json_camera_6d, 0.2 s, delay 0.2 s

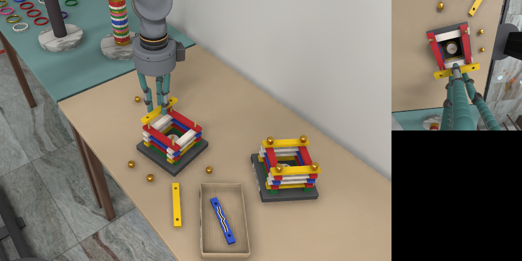R -103 -66 912, -4 68 73, -17 72 -68, 27. Camera 760, 4 -68 -73
{"arm": {"position": [-0.103, -0.066, 0.912], "rotation": [0.984, 0.151, -0.092, -0.173, 0.715, -0.677], "gripper": 0.027}}

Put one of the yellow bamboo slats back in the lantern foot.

{"arm": {"position": [-0.102, -0.064, 0.915], "rotation": [0.985, 0.146, -0.092, -0.169, 0.716, -0.677], "gripper": 0.018}}
